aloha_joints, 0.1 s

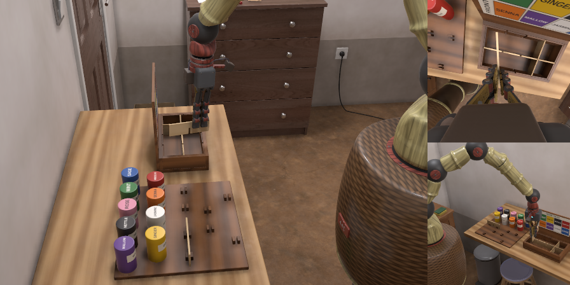R joints 43 29 29 84 4 35 -59, 491 -415 129, 5 1 -100, 21 -98 1, 3. Torso joints 355. Base. Camera 623 752 809, -12 -83 -54, -99 15 0
[0.754, 0.511, 0.510, 1.470, 0.075, 0.612, -1.026, 0.02, 0.355, 0.000, 0.000, 0.000]

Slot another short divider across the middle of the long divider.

[0.783, 0.571, 0.482, 1.397, 0.071, 0.641, -0.884, 0.00, 0.355, 0.000, 0.000, 0.000]
